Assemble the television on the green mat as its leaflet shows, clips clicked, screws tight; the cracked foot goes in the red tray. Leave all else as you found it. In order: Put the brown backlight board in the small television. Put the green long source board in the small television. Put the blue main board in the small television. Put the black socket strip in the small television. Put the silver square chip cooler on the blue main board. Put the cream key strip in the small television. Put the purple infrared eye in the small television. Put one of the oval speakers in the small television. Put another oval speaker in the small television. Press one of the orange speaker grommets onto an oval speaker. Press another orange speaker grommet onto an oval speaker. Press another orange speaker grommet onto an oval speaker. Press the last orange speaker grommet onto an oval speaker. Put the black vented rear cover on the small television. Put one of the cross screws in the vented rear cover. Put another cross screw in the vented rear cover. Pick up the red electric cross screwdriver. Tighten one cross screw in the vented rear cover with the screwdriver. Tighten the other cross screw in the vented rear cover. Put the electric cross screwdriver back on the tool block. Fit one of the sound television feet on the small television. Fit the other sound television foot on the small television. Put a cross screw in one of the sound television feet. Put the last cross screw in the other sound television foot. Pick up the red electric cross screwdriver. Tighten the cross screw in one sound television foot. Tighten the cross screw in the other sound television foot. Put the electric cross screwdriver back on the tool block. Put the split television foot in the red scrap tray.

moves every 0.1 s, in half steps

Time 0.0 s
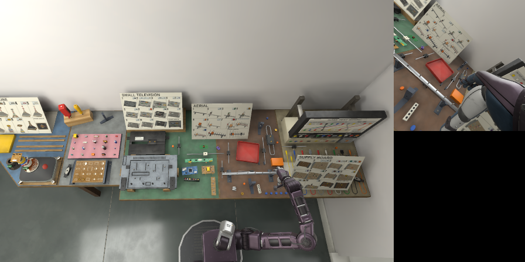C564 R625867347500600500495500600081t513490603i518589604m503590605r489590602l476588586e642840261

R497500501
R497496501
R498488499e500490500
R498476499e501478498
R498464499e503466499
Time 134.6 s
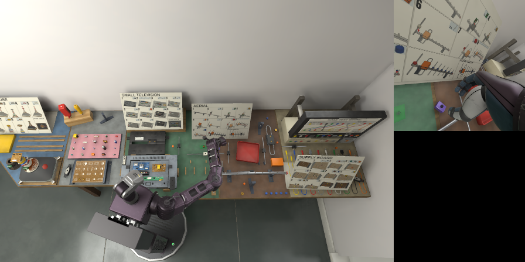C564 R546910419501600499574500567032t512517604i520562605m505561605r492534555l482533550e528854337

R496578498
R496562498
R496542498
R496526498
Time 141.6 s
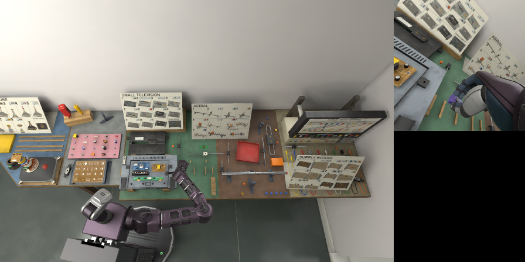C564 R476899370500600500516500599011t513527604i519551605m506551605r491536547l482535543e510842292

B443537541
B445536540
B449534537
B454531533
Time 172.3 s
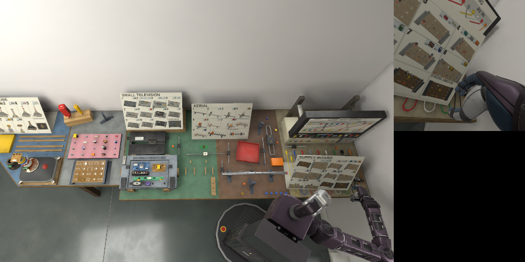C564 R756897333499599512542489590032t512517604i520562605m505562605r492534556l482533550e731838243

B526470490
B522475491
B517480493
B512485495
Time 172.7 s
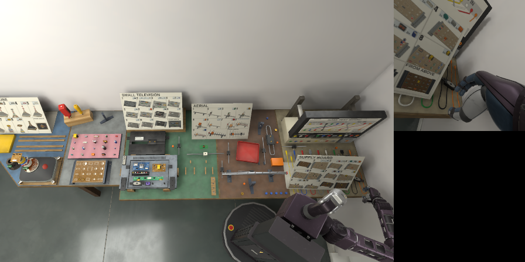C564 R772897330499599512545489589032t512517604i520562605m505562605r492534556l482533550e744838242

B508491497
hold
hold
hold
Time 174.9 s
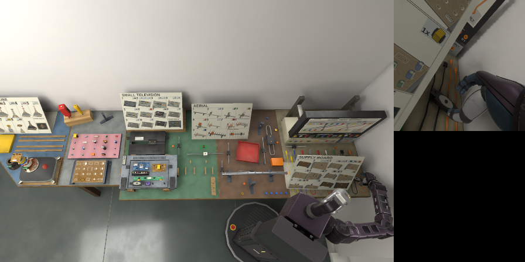C564 R785914360504599509539490591038t512514604i520564605m505565605r492534556l482533550e749852274

R506520528
R502508514
hold
hold
hold
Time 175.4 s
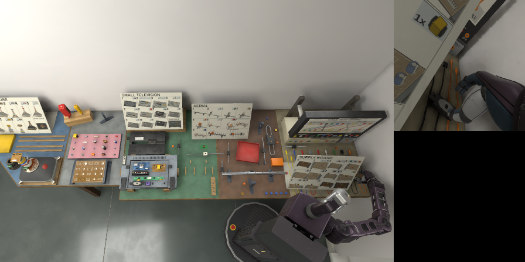C564 R785916363504599510539489591038t512514604i520564605m505565605r492534556l482533550e748854280

hold
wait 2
R498508499
R498522499
R498540499
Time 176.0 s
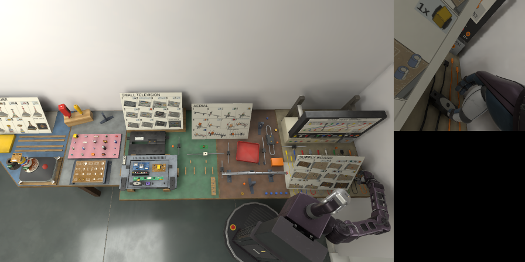C564 R786919363504599510539490591038t512514604i520564605m505565605r492534556l482533550e748855280

R499550497500498500500
R497546496
R498532499e493510514
Re496502507
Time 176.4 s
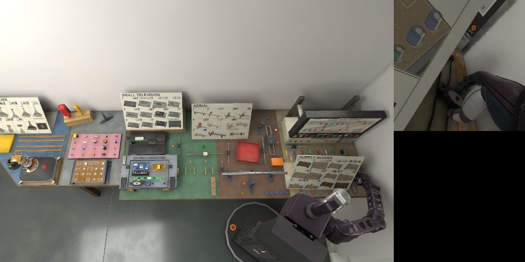C564 R786927362504599510539490592038t512514604i520564605m505565605r492534556l482533550e746859283

R497502501
R496500498
hold
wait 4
R497496501
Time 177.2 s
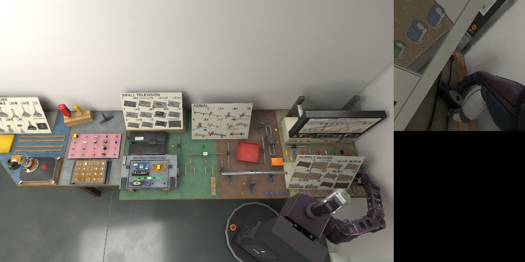C564 R786927362504599510539490592038t512514604i520564605m505565605r492534556l482533550e746859283

hold
hold
hold
Rt500505500i500490500m500489500
hold
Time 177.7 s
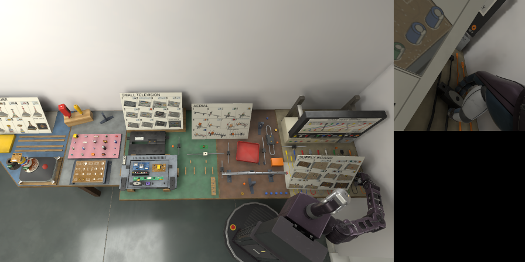C564 R786927362504599510539490592031t512516604i520560605m505560605r492534556l482533550e746859284

Rt500505500i500496500m500495500
Rt500504500i500497500m500497500
Rt500499500i499500500m500499500
Rt501505499i499496500m500496499r500500499
Rt501512497i499494498m500493497r500500497l500500498
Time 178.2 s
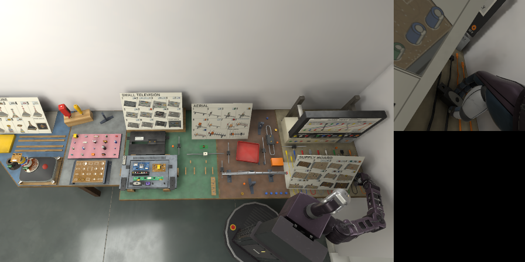C564 R786927363504599510539490592023t512519604i519555605m505555605r492534555l482533550e746859284

Rt502516496i499492498m500492497
R496492498l501500498
R496480498t501516496i499493498m499492497r500500498l501500498
R496462498r500500498
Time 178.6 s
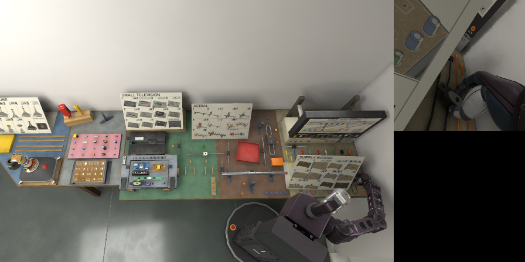C564 R786925362504599510539490592021t513520604i519555605m505554605r492534552l483533547e746859283

R497442496r500500498l500500498
R496428487r500500498l500500498
R491426470
R487426451r500500498l500500498
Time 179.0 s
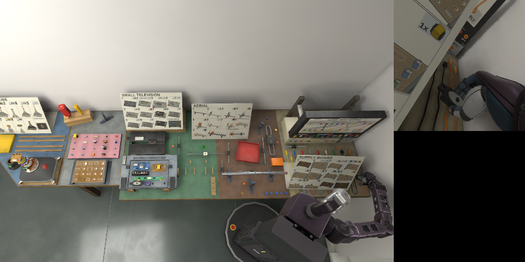C564 R785912359504599510539489592021t513520604i519555605m505554605r492533550l482533545e749852276

R484428431
R482430423
R481434425r499501499l500501499
R484448440
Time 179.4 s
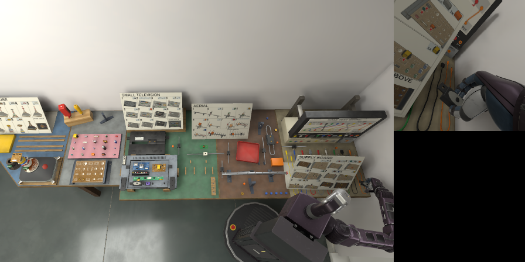C564 R782899345505599510539489592021t513520604i519555605m505554605r492534548l482534543e751845259

R488464458
R491480477
R496490491m500493498r500501499l500501500
hold
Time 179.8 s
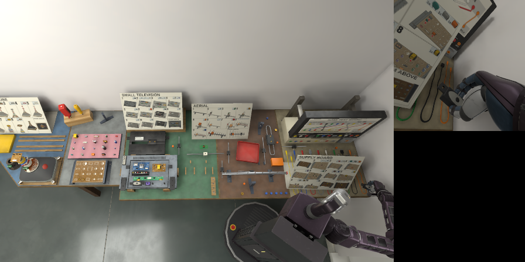C564 R781896340504599510539489592021t512520604i519555605m505554605r491535548l482535543e750842252

hold
hold
hold
B499501500
B497503501
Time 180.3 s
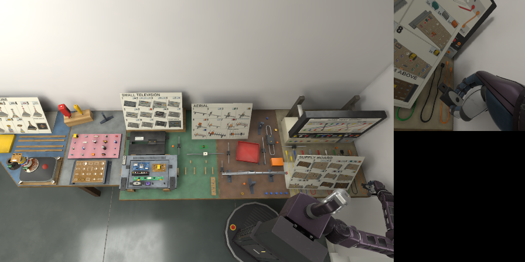C564 R781896340504599510539490592021t512520604i519555605m505554605r492535547l482535543e750842252

B494507502
B491511503
B488516504
B485520505
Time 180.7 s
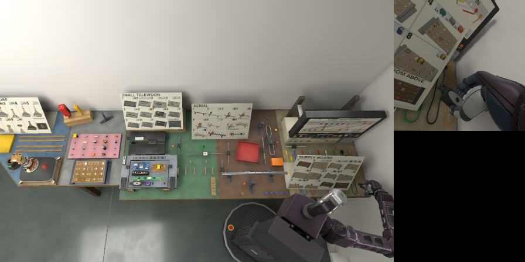C564 R775896341504599510538490592021t512520604i519555605m505554605r492535547l482535543e745842253

B481523506
B478526507
B475530508
B473533508
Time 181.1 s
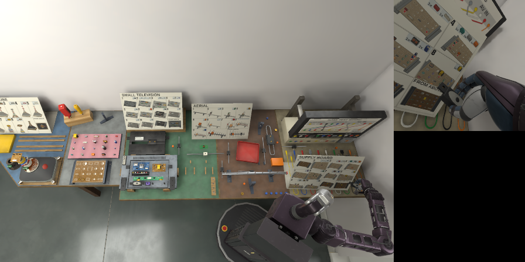C564 R760896344504599510536490593021t512520604i519555605m505554605r492535547l482535543e731842255

B470536509
Rt500515496i500493498m500492497r500501499 B468540510
B465543511
B463545512
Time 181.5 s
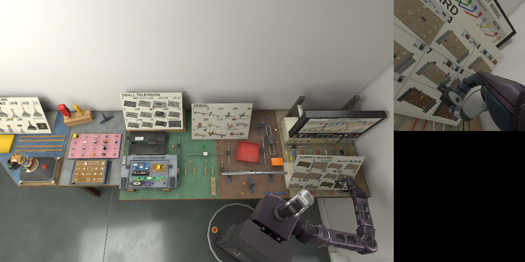C564 R740896346503599510534490594021t512520604i520554605m506554605r492536547l482535543e710842257

B461547513
B459550513
B457552513
B456553514
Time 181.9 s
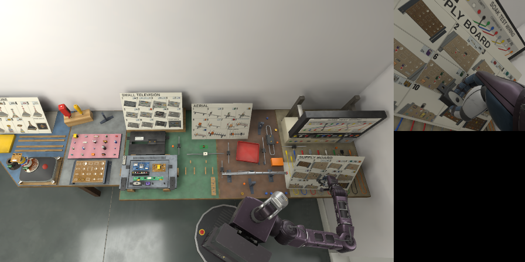C564 R711896348503599510530490595021t512520604i520554605m506554605r492536547l482535543e684842258

B454555514
B453557515
B453557515
B452558515
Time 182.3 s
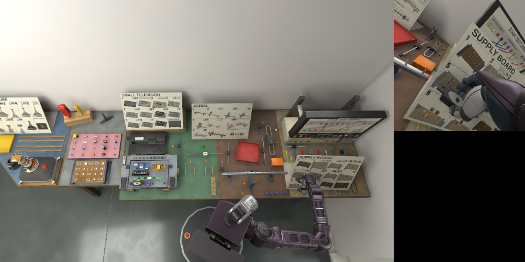C564 R672896350503599510525490596021t512520604i520554605m506554605r492536547l482535543e654842259

B451559515
B451559515
Rt502516496 B451559516
B450559516
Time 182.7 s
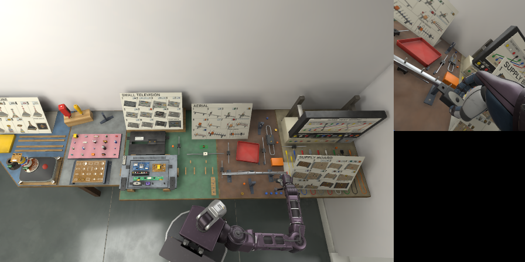C564 R637896350502599510521490597021t512520604i520554605m506554605r492536547l482535543e623842258

B451558515
B452558515
B453557515
B454556515
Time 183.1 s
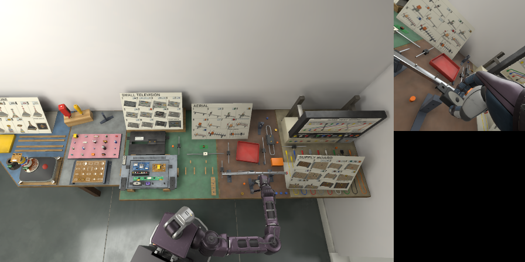C564 R602896348502599510517490598021t512520604i520554605m506554605r492536547l482535543e592842255

B455554514
B457552513
B458550513
B460548513
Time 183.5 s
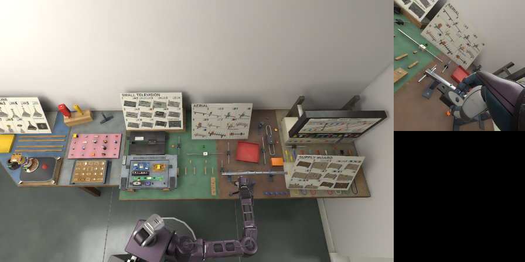C564 R570896345501599510513490599021t512520604i520554605m506554605r492536547l482535543e564842252

B462546512
B465543511
B467541510
B469538510
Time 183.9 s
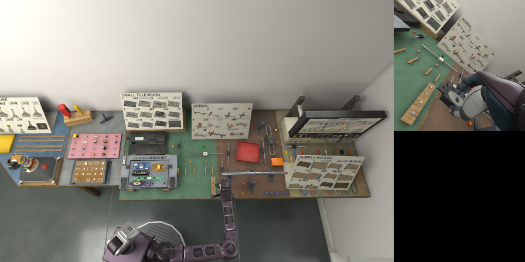C564 R544896342501599510509490599021t512520604i520554605m506554605r492536547l482535543e541842248

B471535509
B474531508
B478527507
Rt503516496 B481524506
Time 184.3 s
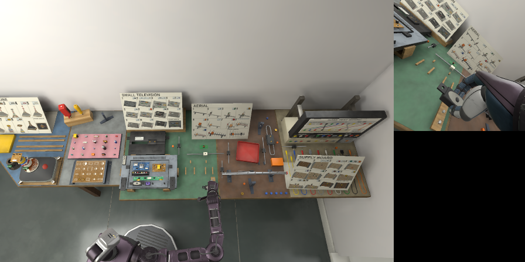C564 R525896338501599511507489599021t512520604i520554605m506554605r492536547l482535543e524842245

B483520505
B486517504
B490512504
B493509503
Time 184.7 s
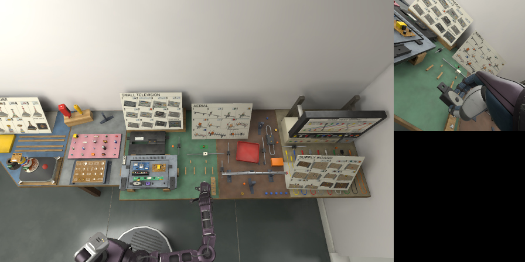C564 R514896336501599511506489599021t513520604i520554605m506554605r492536547l482535543e515842243

B496505501
hold
hold
hold
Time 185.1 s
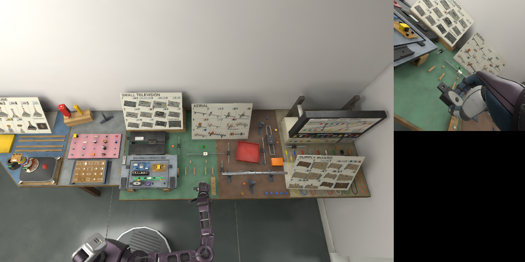C564 R513896336501599510506490599021t513520604i520554605m506554605r492536547l482535543e513842243

R486498502
R468498506500498500500
R439500509
R414502514499496502500
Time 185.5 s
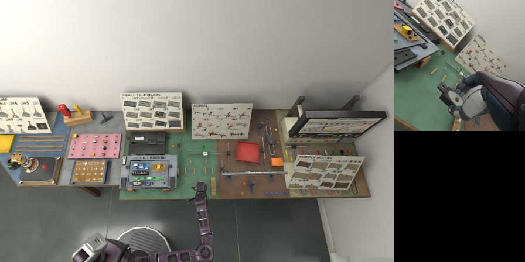C564 R508896337500599510505490599021t513520604i520554605m506554605r492536547l482535543e513842244

R391502520497494501500
R375502523497494501500
R368500524499494502500t500516496
R366502523499494502500
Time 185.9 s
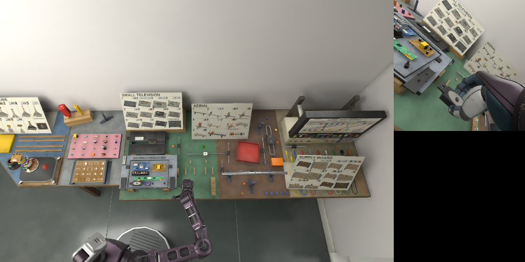C564 R486897342499600509501491600021t513520604i520554605m506554605r492536547l482535543e511847252

R365502522499494502500e471526568
R367502521499494502500e464526574
R372502521499492502500e459524574
R383502520
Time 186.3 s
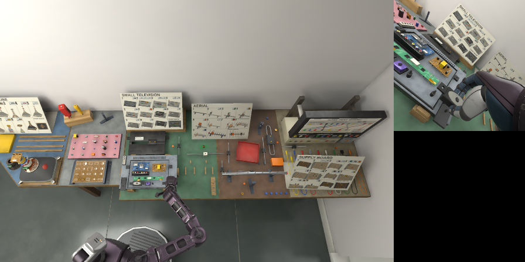C564 R460897346498600508497492600021t513520604i520554605m506554605r492536547l482535543e504852266

R403502517499494502500
R424508512
R446524508
R461538505500498500500
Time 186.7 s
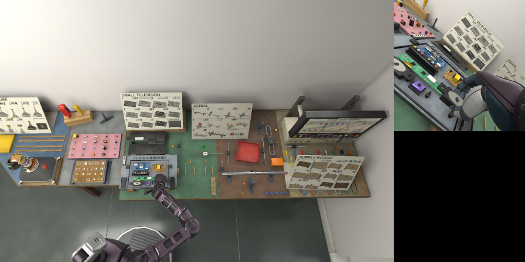C564 R444899349496600508495492600021t513520604i520554605m506554605r492536547l482535543e497857276

R481542501
R491534500
R498520499
hold
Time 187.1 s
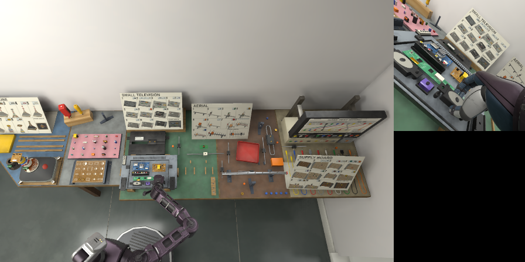C564 R442906350497600508494492600021t513520604i520554605m506554605r492536547l482535543e495861276

hold
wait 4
R499500497499502497500
R498498495500504496500
R498498495501506494500
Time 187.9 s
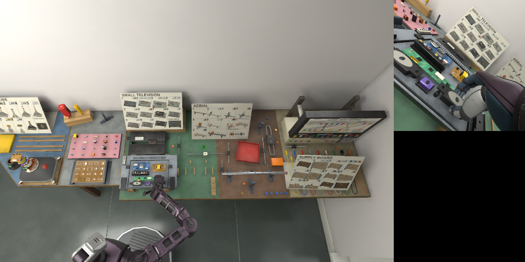C564 R442906349497600507495492600021t513520604i520554605m506554605r492536547l482535543e494861276

R498498495
R499500497500504496500
hold
hold
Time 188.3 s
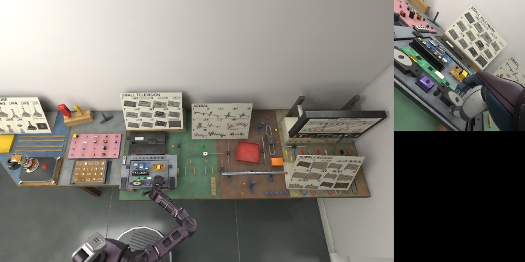C564 R443906349501600508497492600021t513520604i520554605m506554605r492536547l482535543e494861277

R498498499
hold
Rt502516495m499492496
hold
hold
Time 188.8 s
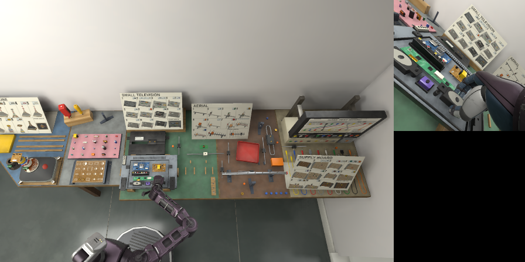C564 R443906349501600508498492600021t513520604i520554605m505554605r492536547l482535543e494861277

hold
hold
R496500498
hold
hold
R498500499
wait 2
R498500499501498503500
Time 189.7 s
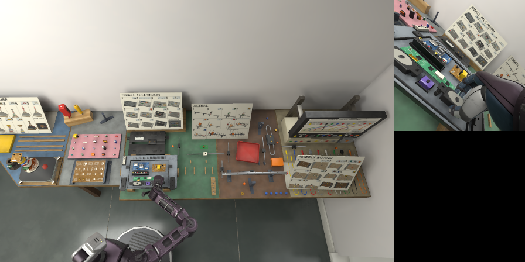C564 R443907349501600508497492600021t513520604i520554605m505554605r492536547l482535543e494861277

R500500500502494505500
R500500500
R500502500501496503500
R498504499
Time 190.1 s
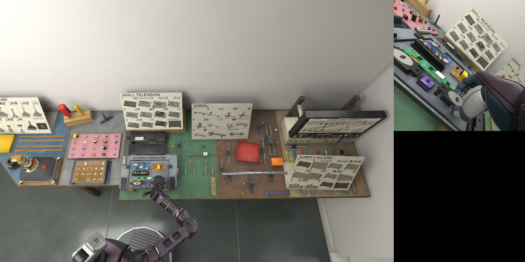C564 R443907349498600509495491599021t513520604i520554605m505554605r492536547l482535543e495861276

R498506499
R498506499
R498508499
R498508499
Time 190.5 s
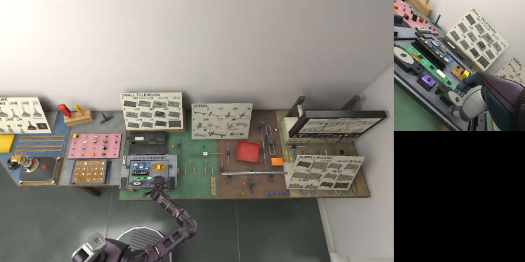C564 R443908349498600508494491599021t513520604i520554605m505554605r492536547l482535543e495862275

R496506498
R496506500
hold
R498502499
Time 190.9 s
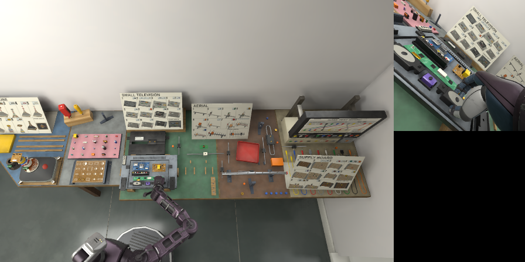C564 R443910349498600508494491599021t513520604i520554605m505554605r492536547l482535543e494863275

hold
R498500499
hold
Rt500516496m500493497
Rt500512497i499495498m500494498
Rt500504499i500498499m500498499
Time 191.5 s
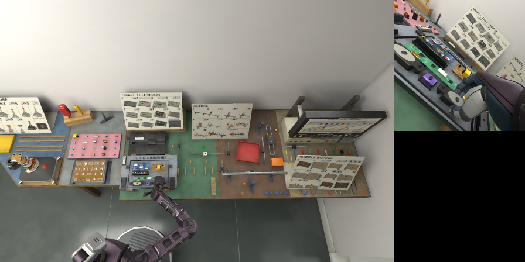C564 R443910349498600508494491599021t513520604i520554605m506554605r492536547l482535543e494863275

Rt500499500i500501500m500501500
Rt500497500i500503500m500503500
Rt500496500i500505500m500504500
hold
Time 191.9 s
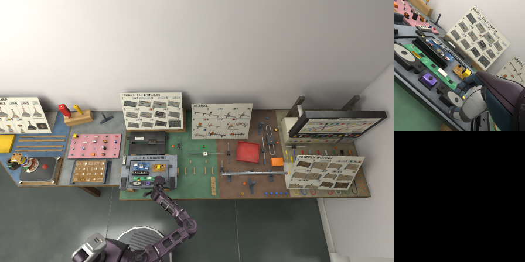C564 R443910349498600508494491599027t513517604i520558605m506557605r492536547l482535543e494863275

Rt500499500i500504500m500504500r500499502l500499502
Rm500503500r500499503l501498503
R498498499m500503500r500498506l500498504
R498492499r500500504
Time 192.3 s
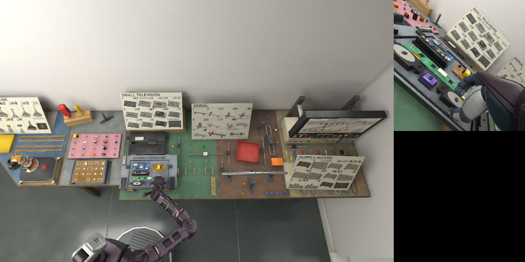C564 R443910349498600508494491599032t513516604i520561605m506561605r492534550l482533546e494863275

R498482499r500500502l500500502e506484505
R498466499r500500502
R498452499l501500501
R498442499l500500501
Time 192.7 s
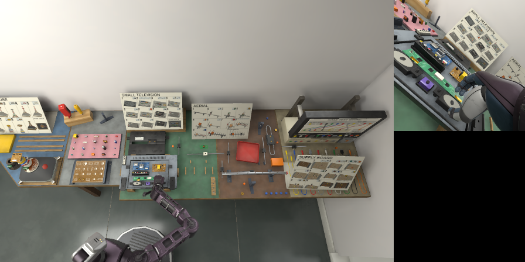C564 R443904349498600509494491599033t513516604i520561605m506562605r492534553l482533548e495859276

R498442499r500500502l500500501
R498456499l500500501
R498470499l500500501
hold
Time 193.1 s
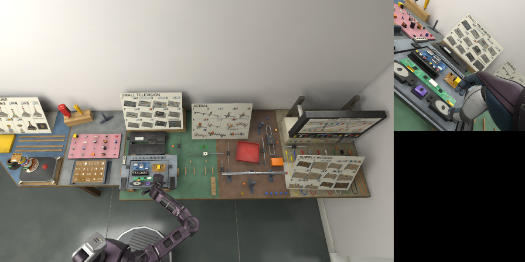C564 R443896349498600509494491599033t513516604i520561605m506562605r492534555l482533549e497855277

Rl501500501
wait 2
Rt500499501i499502501
Rt500494502i498509502m499493497
Rt500484501i496517501m498481483
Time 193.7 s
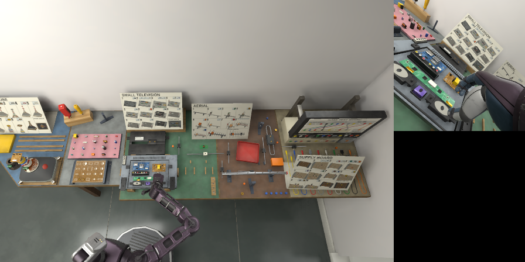C564 R443895349498600509494491599036t512515605i519565606m506561604r492534555l482533550e497855277

Rt500478499i494520499m499476467
Rt500480497i495518497m501483463
Rt500487498m501494476
hold
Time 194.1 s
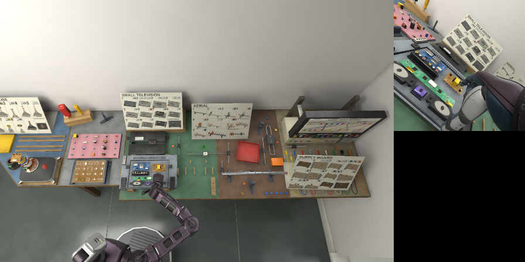C564 R443895349498600508494491599058t512492604i514587604m505537566r492534555l482533550e497855277

Rm500500497
hold
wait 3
R507500504500502500500t500508500i499492499
R519500507498502499500t500513496i499483490
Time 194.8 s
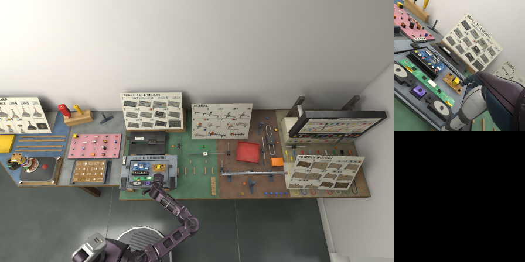C564 R444895349498600508495492600053t513494604i513583604m505537563r492534555l482533550e497855277

R543504513498504499500t500515490i500483487
R562508519496506498500t500513487i500488489
R585512526496510500500t501511490i501490495
R599512531496510500500t501511495i501490499
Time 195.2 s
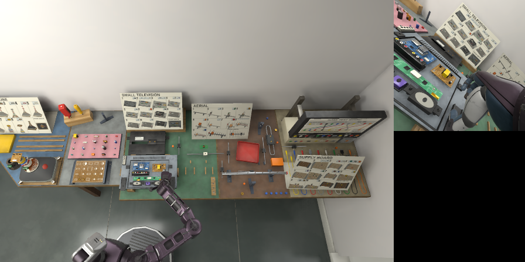C564 R457897353498600506500494600027t513511591i513564591m505537563r492534555l482533550e499854274

R609514534496512498500t501510498i501495500e516480486
R612514536496512498500t500504499i500496500
R609512537495512497500t500501500
R606514535495510497500
